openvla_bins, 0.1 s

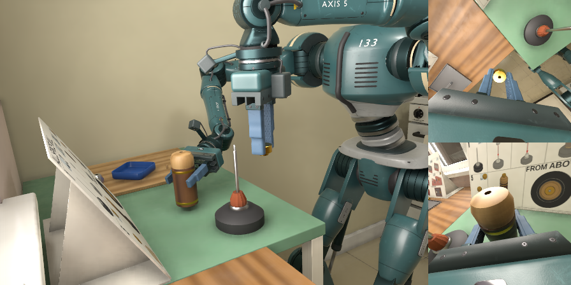R -84 92 882, -50 51 -69, -83 -7 55, 56. L 79 2 582, 8 96 27, 49 -27 83, 26. Base. Camera 1247, -9 -96 -26

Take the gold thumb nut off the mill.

128 131 129 128 128 128 93 128 128 128 128 128 128 27 128 128 128
